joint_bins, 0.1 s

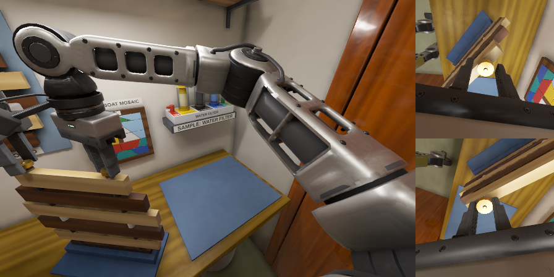R joints 113 11 -92 81 112 -96 -55, 431 6 380, 0 0 -100, 81 59 0, 26. L joints 114 22 -105 59 -68 97 -63, 553 167 378, 0 0 -100, 99 -14 0, 39. Torso joints 480. Base. Head -32 29. Camera 117 -48 580, 74 -47 -48, -53 -85 0

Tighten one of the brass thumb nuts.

128 128 128 128 128 128 128 0 128 128 128 128 128 128 128 90 128 128 128 128 128 128
